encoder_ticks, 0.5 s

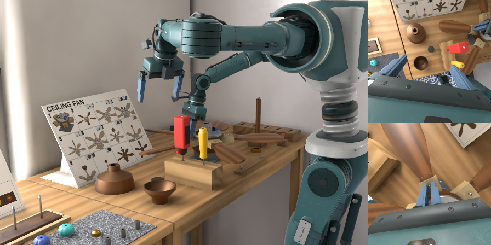R joints 77 13 -105 65 85 -55 -5, 550 -22 889, 13 19 -97, 86 -51 1, 8. L joints 101 74 -99 119 87 -71 20, 446 297 1102, 31 -15 -94, -42 -91 0, 110. Torso joints 503. Base. Camera -422 1430 1358, 55 -80 -23, -83 -56 -1
2921,2194,855,2790,3021,1422,1997,8,3203,2892,920,3396,3037,1238,2277,110,503,0,0,2048

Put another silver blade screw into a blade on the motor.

2920,2194,854,2790,3020,1423,1997,22,3203,2892,920,3397,3037,1238,2277,110,503,0,0,2048
